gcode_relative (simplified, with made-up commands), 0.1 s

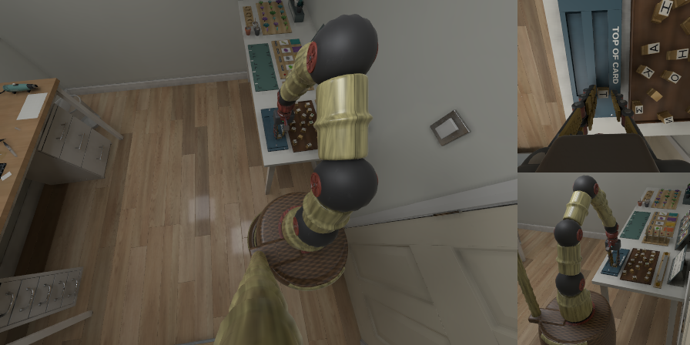R 540 -75 52, 1 -1 -100, -11 -99 1, 31. Base. Camera 33 177 869, 36 -9 -93, -25 -97 0

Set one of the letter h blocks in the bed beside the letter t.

G91 G1 X8.2 Y-8.0 Z8.4 A0.0 B-0.1 C4.8 S31.4
